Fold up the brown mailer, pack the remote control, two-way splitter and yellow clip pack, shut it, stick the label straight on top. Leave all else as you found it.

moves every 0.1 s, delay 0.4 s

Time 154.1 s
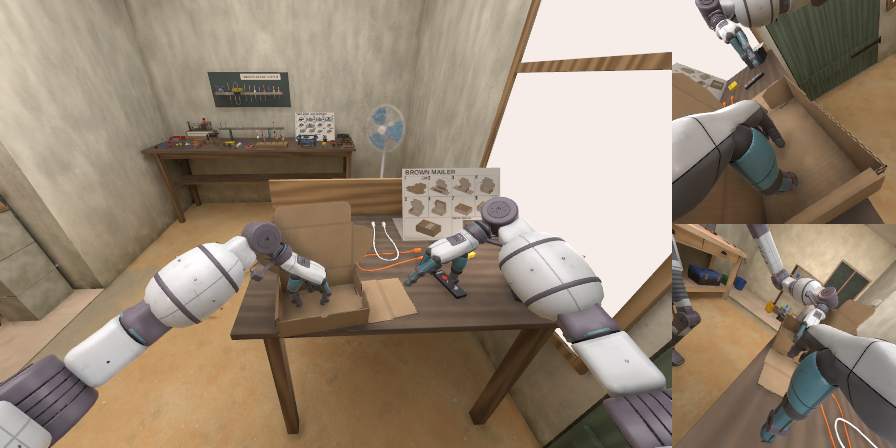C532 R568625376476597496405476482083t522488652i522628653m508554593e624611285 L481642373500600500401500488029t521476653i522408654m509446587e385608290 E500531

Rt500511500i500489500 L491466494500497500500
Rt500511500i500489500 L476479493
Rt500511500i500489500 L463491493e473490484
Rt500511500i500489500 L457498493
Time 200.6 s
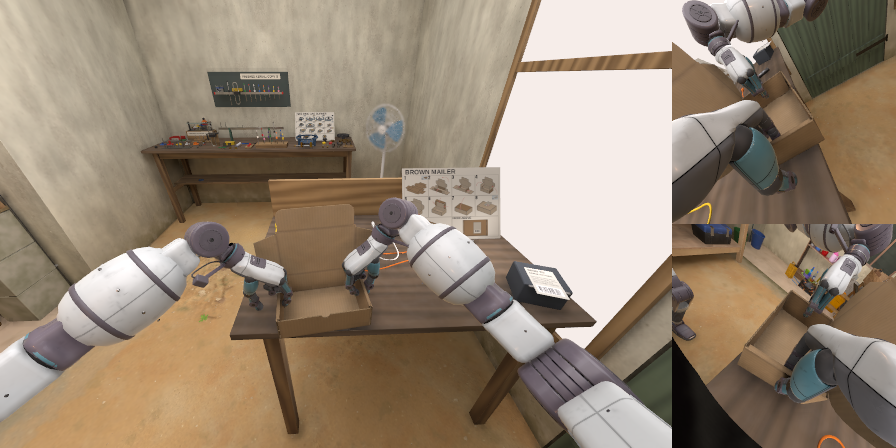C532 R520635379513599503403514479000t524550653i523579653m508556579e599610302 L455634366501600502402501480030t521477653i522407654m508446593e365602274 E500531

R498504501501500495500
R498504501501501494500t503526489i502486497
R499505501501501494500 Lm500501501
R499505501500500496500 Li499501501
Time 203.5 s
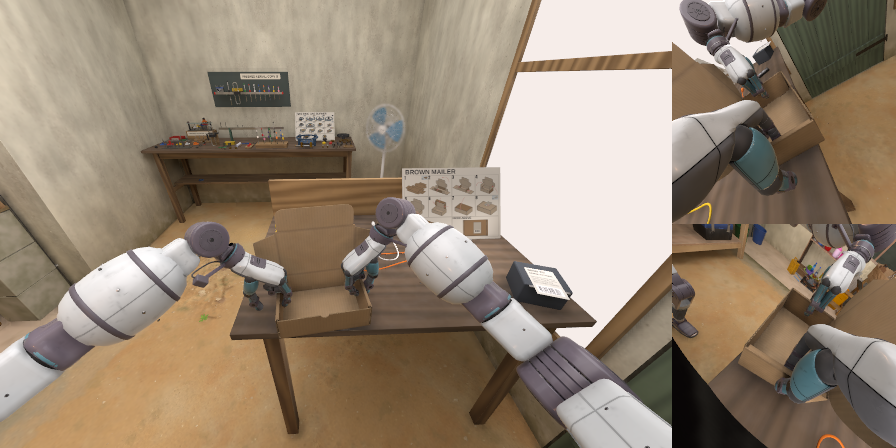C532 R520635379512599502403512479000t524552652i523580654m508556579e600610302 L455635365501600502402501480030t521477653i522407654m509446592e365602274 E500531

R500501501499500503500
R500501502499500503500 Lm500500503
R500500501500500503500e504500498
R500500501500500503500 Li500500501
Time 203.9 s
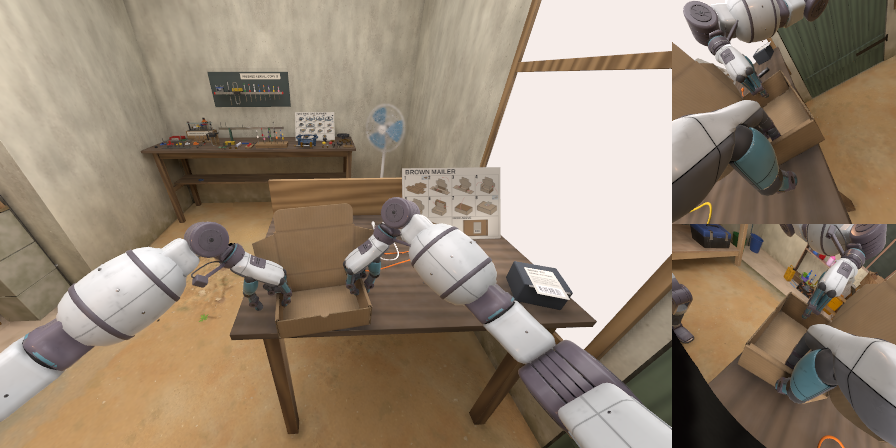C532 R520634379506600501402506479000t524552652i523580654m508556579e600611301 L455635366501600502402501480030t521477653i522407654m508446592e365602274 E500531

R500500501499500504500 Li500500501
R500501501499500504500t502525488i502484495 Li500501500m500499503
R500502501499500503500 Li500501499
R500501502499500503500
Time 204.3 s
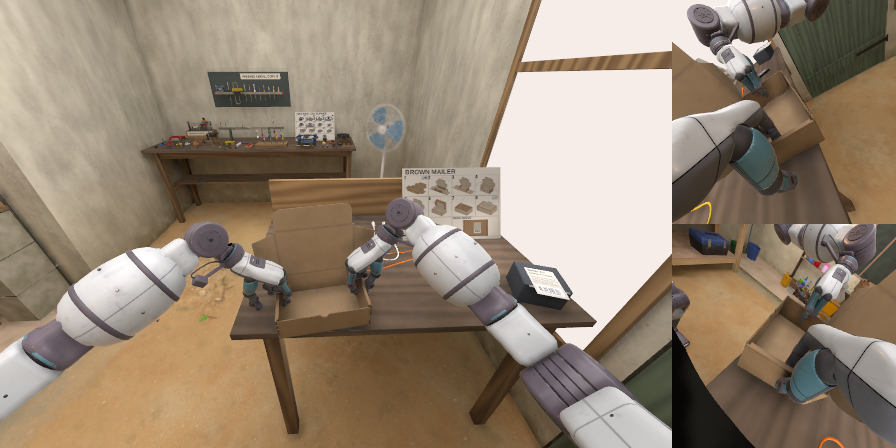C532 R521634379501600501402501479000t524553652i523580654m508556579e601612300 L455635366501600502402501480030t521477653i521406655m508446592e365602274 E500531

R500500502499501504500
R500500501499501504500 Lm500499504
R500501501499500504500
R500501502499500504500
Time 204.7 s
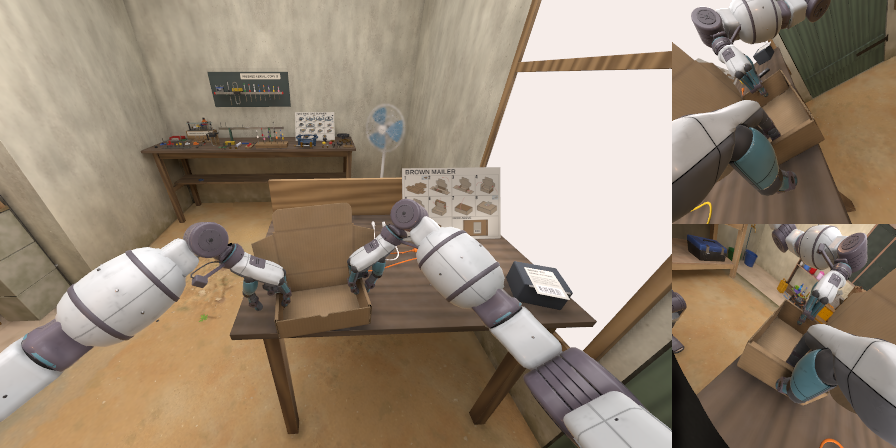C532 R521634379496600499402495479000t524553652i523581654m508556579e601613299 L455635365501600502402501480030t521477653i522407655m508446592e365602274 E500531

R501501502498500504500 Lm500499504
R501501501498500504500
R501501501499500504500
R501501502499501504500
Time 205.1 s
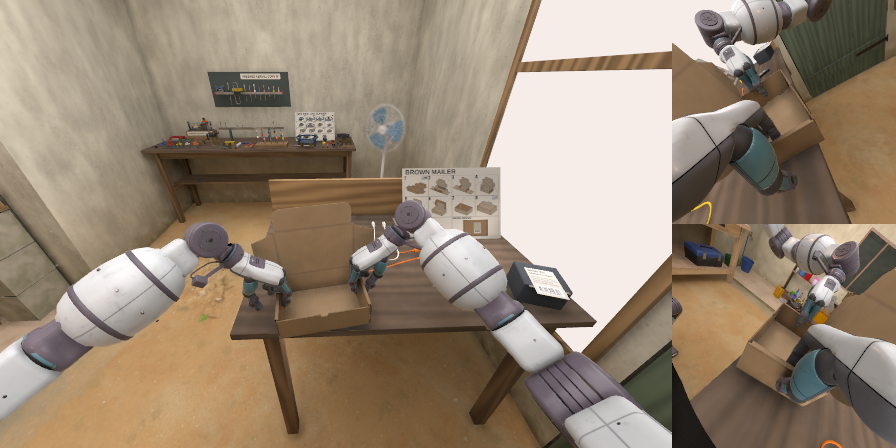C532 R521634379490600498403490479000t524553652i523580654m508556579e602614298 L455635365501600502402501480030t521477653i522407655m508446592e365602274 E500531

R501501502498501505500
R501500502498500505500
R501500502498500504500
R501501501498500504500 Li500501500
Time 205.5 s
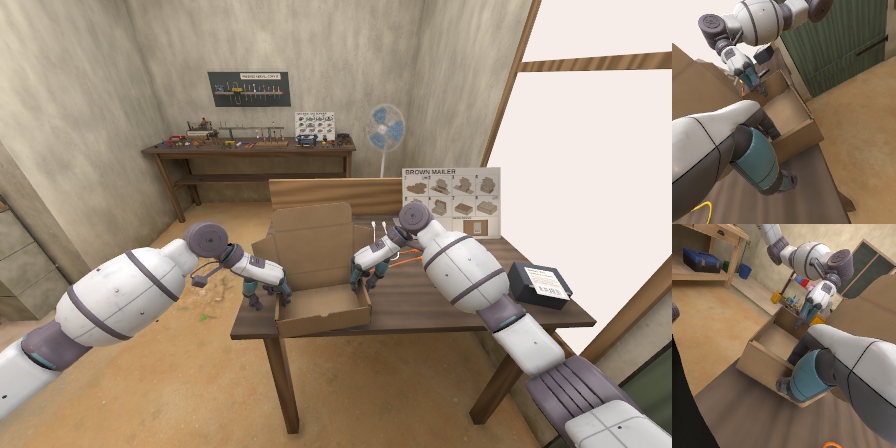C532 R521634379485599497403484479000t524553652i523581654m508557580e602615297 L455634365501600502402502480030t521477653i522406655m509446592e365602274 E500531

R501501501499501504500
R501501501499501503500 Lm500498504
hold
hold
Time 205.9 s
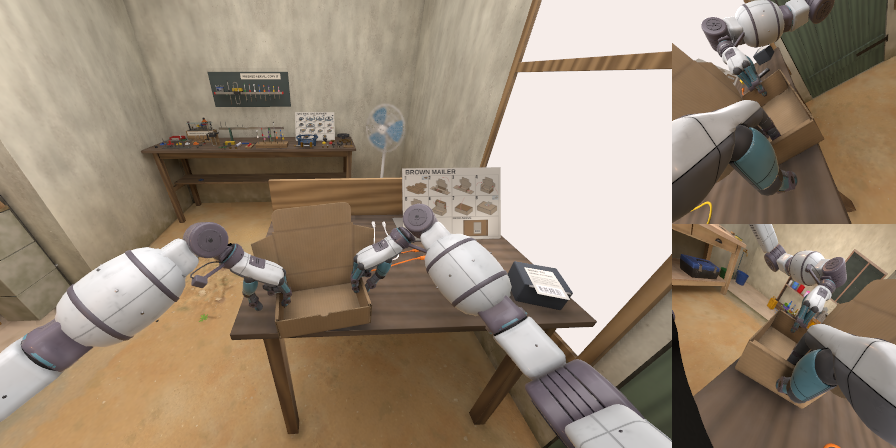C532 R521634379479598496405479479000t524554652i523581654m508557580e602616296 L455635365501600502402502480030t521477653i522406655m509446592e365602274 E500531

R500500502499500501500 Li500502500
hold
hold
R499501501499500499500 Lm499499504
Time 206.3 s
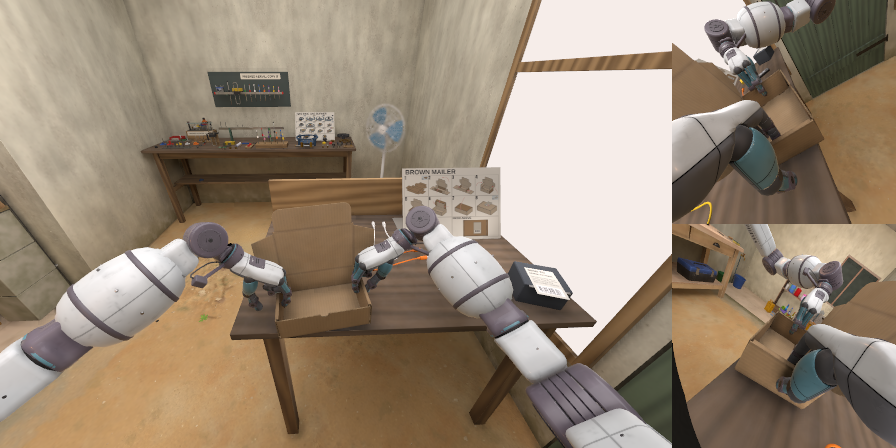C532 R521634379477597496405477480000t524554652i523581654m508557580e602617295 L455635365501600502402502480030t521477653i521406655m509446592e365602274 E500531

R499501501500500498500
R499501501500500497500
R499501501500501497500
R499501501500501497500
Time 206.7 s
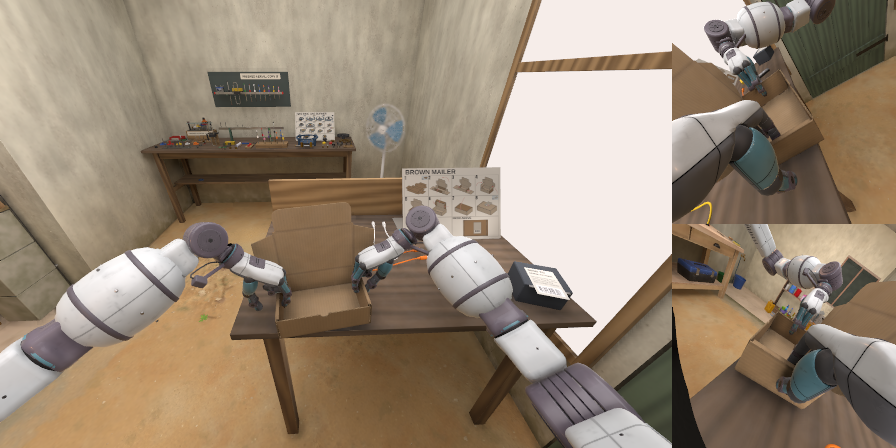C532 R521634379478598496405478479000t524554652i523581654m508557579e602617296 L455635365501600502402502480030t521477653i521407655m509446592e364602274 E500531

R499502501500500496500 Lm500500504
R498501501500500496500 Li500502500
R498501501500500496500t502525489i503482495
R498502501500500496500
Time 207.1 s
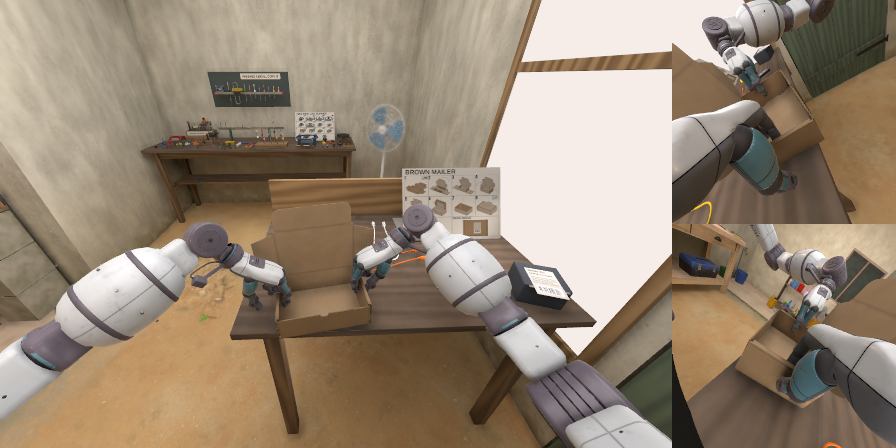C532 R521634379482598497404482480000t524554651i523581654m508556579e602616296 L455635365501600502402502480030t521477653i522407655m508446592e365602274 E500531

R498502501500500496500
R498501501500500496500 Lm500499504
R498501501500500496500
R498502501500500496500
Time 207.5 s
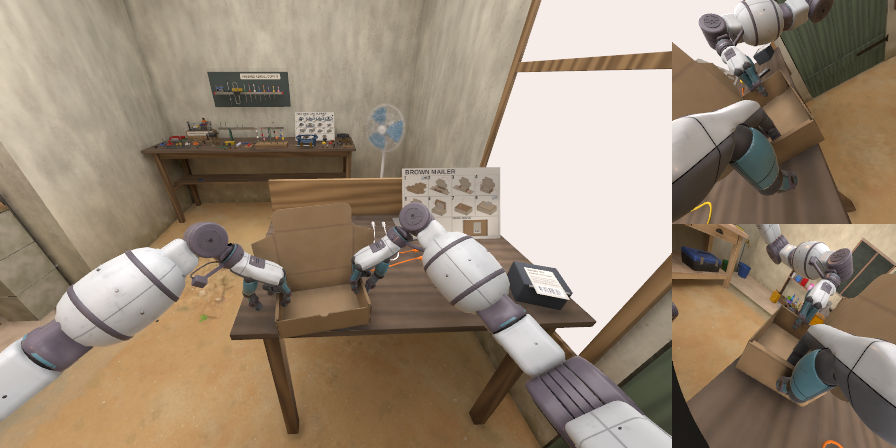C532 R521634379488599498403488480000t524554652i523581654m508556578e602615297 L455634366501600502402501480030t521477653i522407655m508446593e364602274 E500531

R498502500500500496500
R498502500500500496500
R498502501501500496500
R497502501501499496500
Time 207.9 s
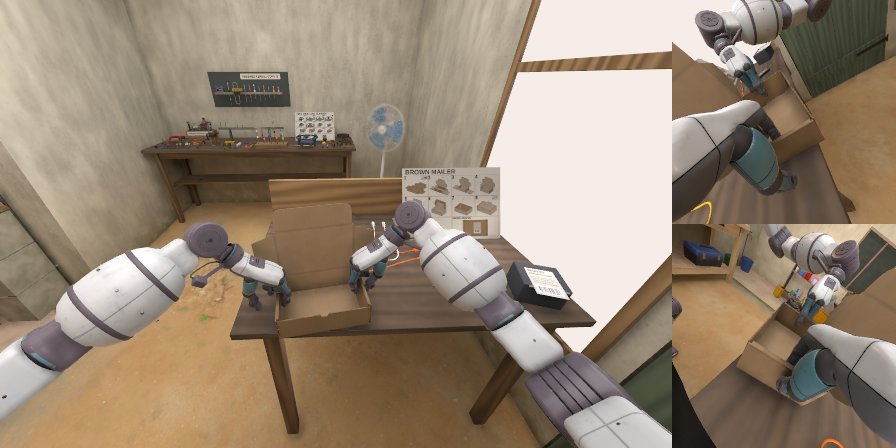C532 R521634379493600499402493480000t524554652i523581654m508556579e602613298 L455634365501600502402501480030t521477653i522407655m509446593e365602274 E500531

R498502501500499496500
R498502501500500496500
R498503501501500496500
R498503501501500496500
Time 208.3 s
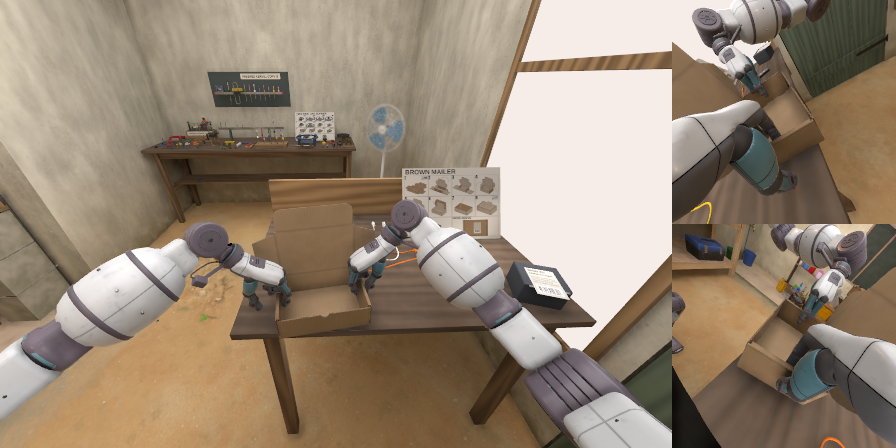C532 R521634379499600500402499479000t523554652i523581654m508556579e601612299 L455634365501600502402501480030t521477653i522407655m509446593e364602274 E500531

R498502501501500495500 Lm499499504
R498502501501500495500
R498503500500500496500
R498503501500500496500
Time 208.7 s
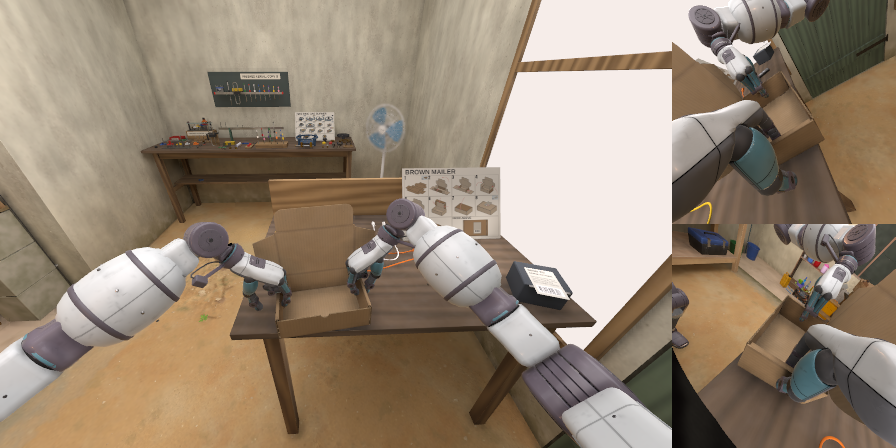C532 R521635379504600501402504479000t523554652i523581654m508556579e601611300 L455634365501600502402501480030t521477653i522407655m509446593e364602274 E500531

R498503501501500496500 Li500501499m500499503
R498502501
R499502501500500498500
Lm500499503
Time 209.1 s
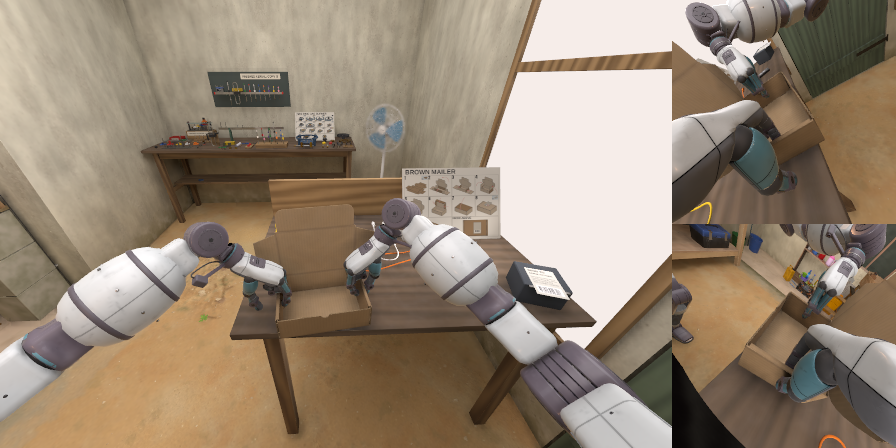C532 R520635379509600502403509480000t523553652i523580654m508556579e600610301 L455634366501600502402501480030t521477653i522407655m508446593e365602274 E500531

hold
hold
R499502501500500501500t501514494i501491498 Lm500500503
R499501500t501500500i500499500 Li499501501
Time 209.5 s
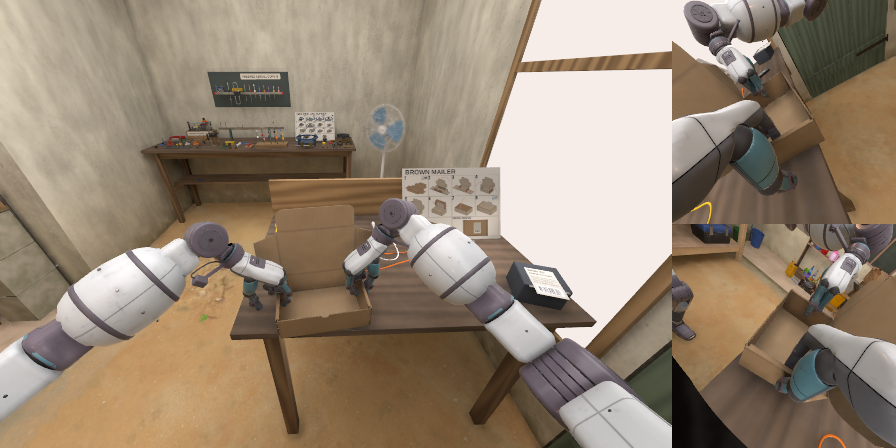C532 R520635379511599502403512480000t523553652i523580654m508556579e600610302 L455634366501600502402501480030t521477653i522407654m508445593e365602274 E500531

R499501499499501502500t500499500i500501500
R500501500499501502500
R500501500499500502500t500501499i500501500 Li500501500
R500500499500500502500i500502500
R500500499500501503500t501500499 Lm500500504
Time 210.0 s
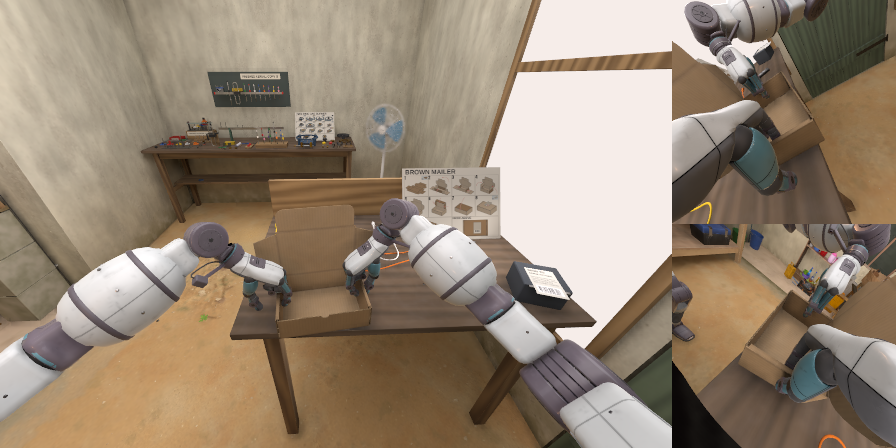C532 R520635379510600502403510480000t524550653i523581654m508556579e600611301 L455634365501600502402501480030t521477653i521407655m508446592e365602274 E500531

R500501499499501503500 Li500500499
R500501500499501502500i500499500
R500500500499501502500i500498500
R499500500499500503500t500502500i500497500
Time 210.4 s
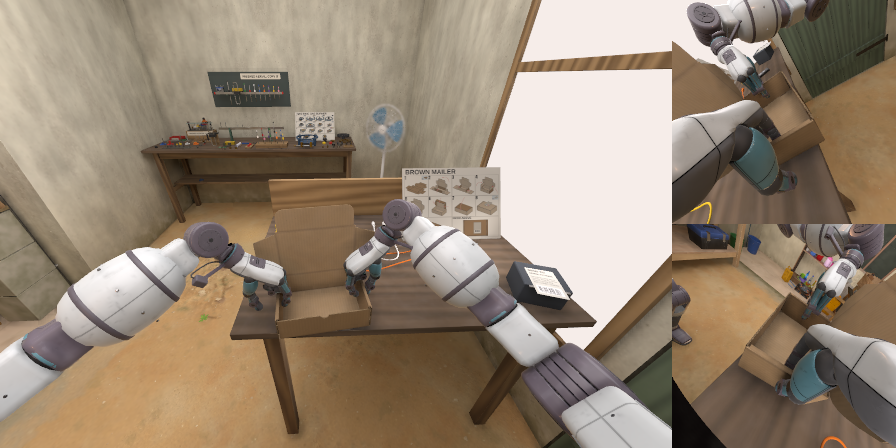C532 R520635378505600501402505481000t523549653i523583654m508556579e602612300 L455634365501600502402501480030t521477653i521407655m509446592e365602274 E500531

R499501500500500503500
Ri500497500
hold
R499501501t501503499i501497500
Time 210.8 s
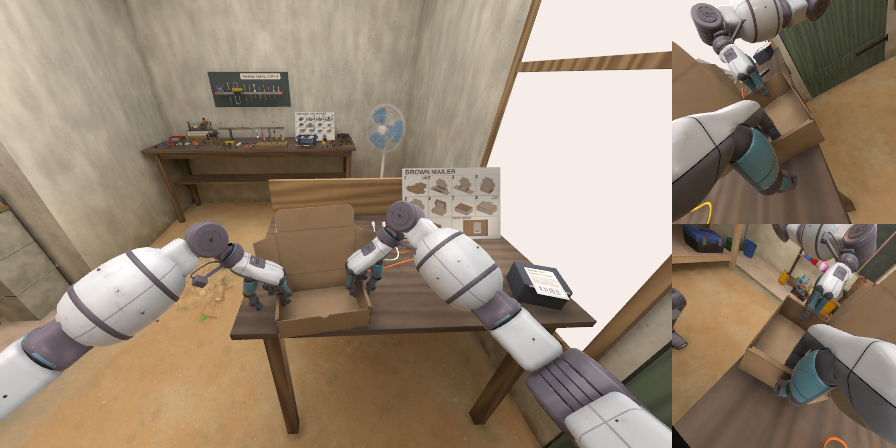C532 R520635377502600500402502482000t523549652i523582654m508556579e602613299 L455634365501600502402501480030t521477653i522407654m509446593e365602274 E500531

Ri500497500
Rt499503499i500499500m500498514 Lm500500503
Rt499511496i501490497m500498511
Rt501520492i503482494m500500504
Rt502523490i504479492m500500496
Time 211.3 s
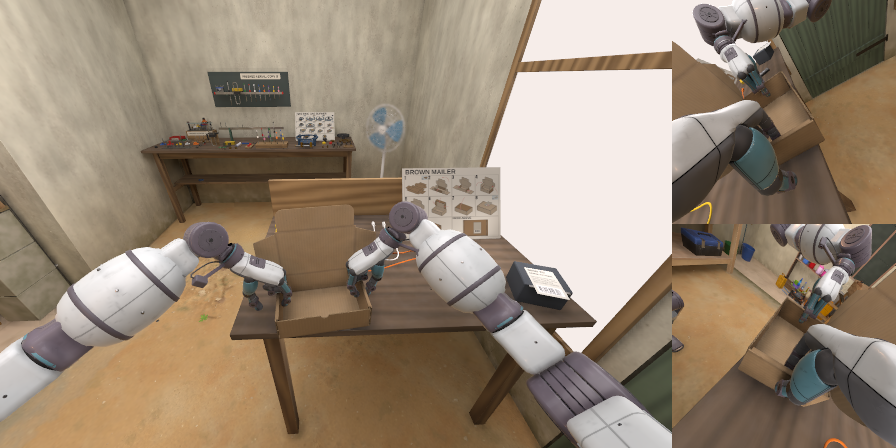C532 R520635377500600500402500482000t523548653i524579654m508556579e602613298 L455634365501600502402501480030t521477653i522407654m509446593e365602274 E500531

Rt502523491m500500496
Ri503480493m500500496
R499501501499500500500i503483494m500500496
Rm500500496 Lm500499503
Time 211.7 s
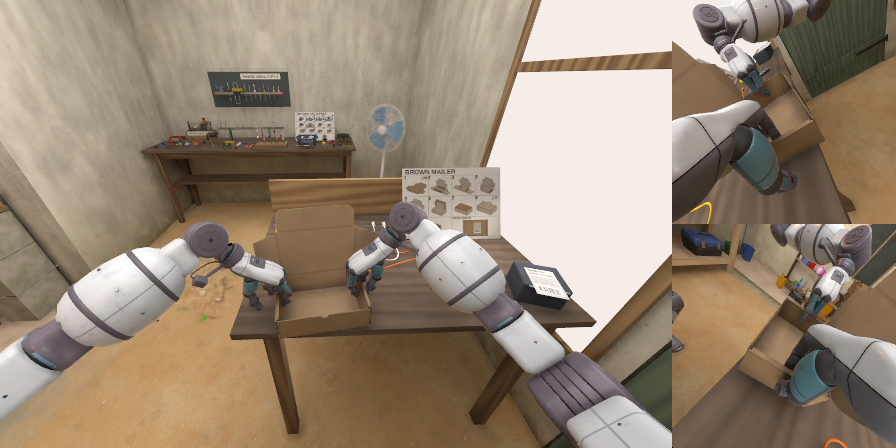C532 R520635377500600500402500482000t523550652i524577654m509554587e602613298 L455634365501600502402501480030t521477653i522407654m509446593e365602274 E500531

hold
R499501501500500502500i502482494m500501498
R500501501500500503500 Lm499499504
R500501501499500504500
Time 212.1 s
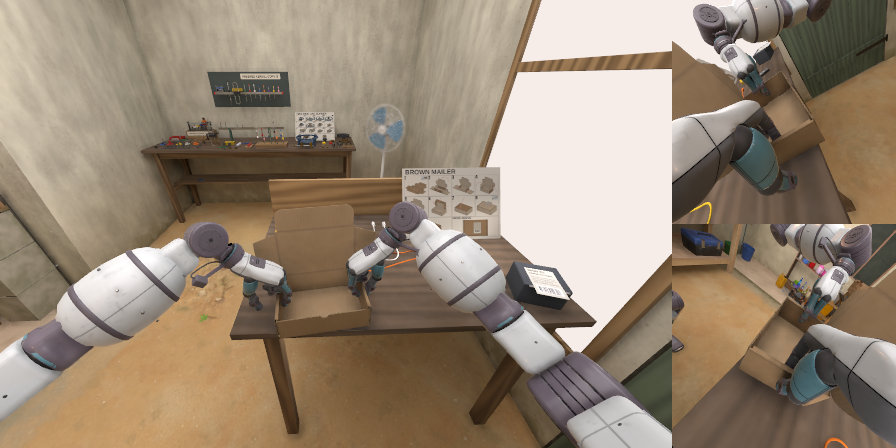C532 R520635377500600500402500482000t523552652i525575653m509554581e602613298 L455634365501600502402501480030t521477653i522407654m509446592e365602274 E500531

R500500501499500504500
R500500501499500503500
R500500501499500503500
R500501502499500504500
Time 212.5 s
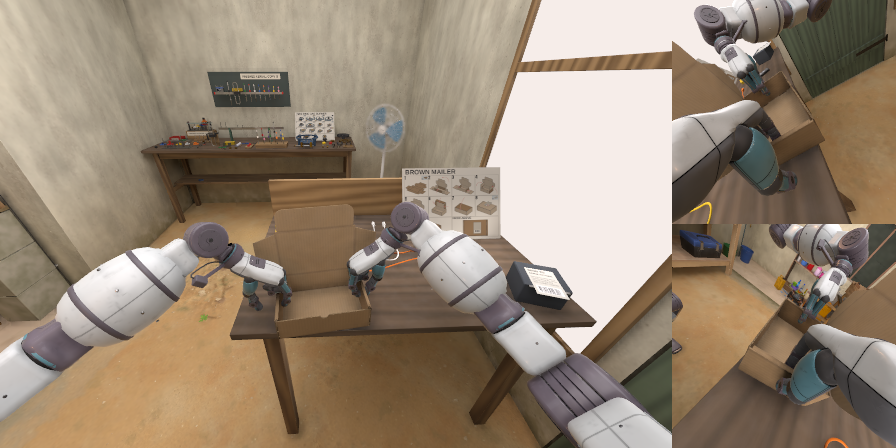C532 R521635377496600499402496483000t523552652i524576653m509555579e603614297 L455634366501600502402501480030t521477653i522407654m508446592e364602274 E500531

R500501502499500504500
R500501501499500504500
R500501501500500504500t503519492i503481493m500501499 Lm500499504
R500501502500500504500
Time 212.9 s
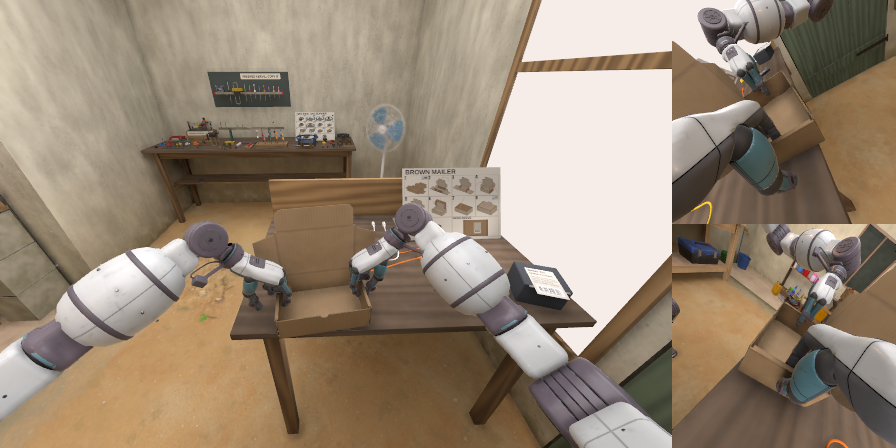C532 R521634377492600498402492483000t523552652i524576654m509555579e603615296 L455634365501600502402501480030t521477653i522407654m508446592e365602274 E500531

R500500502499499504500
R501500502499499504500
R501501501499500503500 Lm500499504
R501501501499500503500
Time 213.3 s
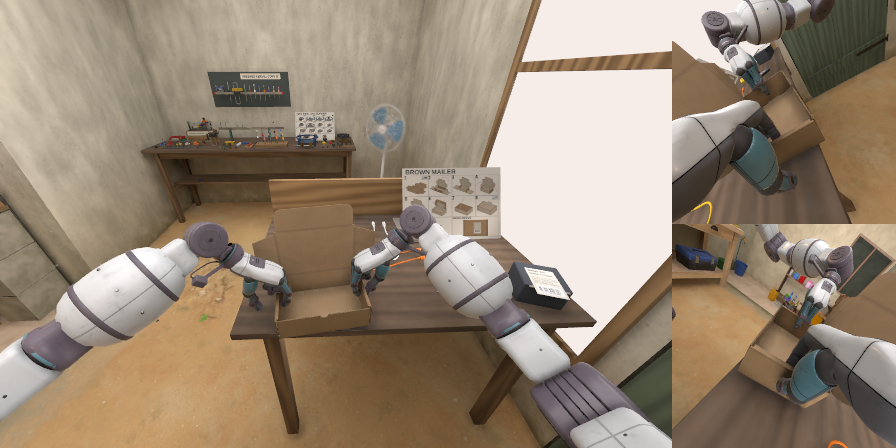C532 R521634377485599498403485483000t523553652i524576654m509556578e603617295 L455634365501600502402501480030t521477653i522407654m508446592e364602274 E500531

R501501502499500504500
R501501502499500504500
R501501501499500504500
R501500501499500504500
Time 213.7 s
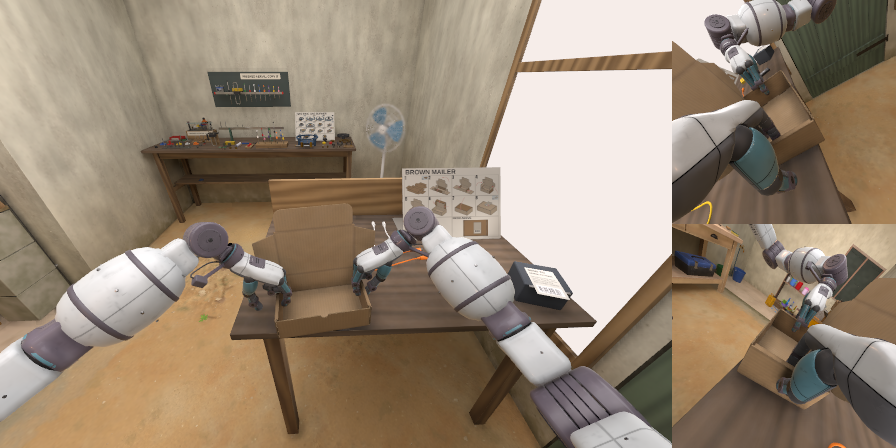C532 R521634377480598496404480482000t523553651i524577654m509556578e603618294 L455634365501600502402501480030t521477653i522407654m509446592e365602274 E500531

R501501502499500504500
Rt503517493i504479492
hold
hold
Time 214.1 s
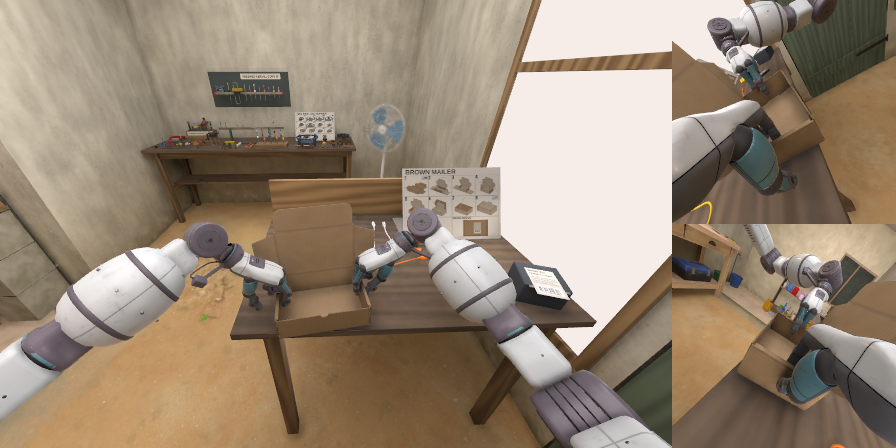C532 R521634377476597495405475483000t523553651i524577654m509556578e603619293 L455634365501600502402502480030t521477653i522407654m509446592e365602274 E500531

R500500501500500499500
R500500501500500497500
R499501501500500497500
R499501501501500497500
